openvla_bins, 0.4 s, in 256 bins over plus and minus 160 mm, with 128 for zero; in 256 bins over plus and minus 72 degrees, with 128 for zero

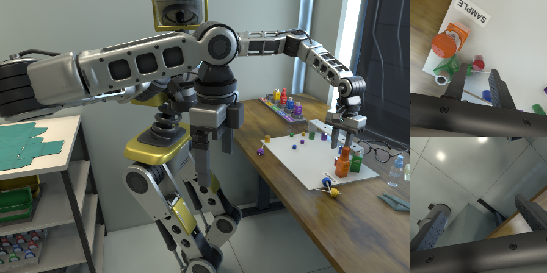R 21 46 546, 4 90 44, 38 -42 82, 110. L 451 36 1002, 4 90 44, -56 -34 75, 35. Base. Camera 569, -3 -90 -44

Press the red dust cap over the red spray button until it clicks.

128 128 128 128 128 128 255 129 156 142 128 128 128 81 128 128 128
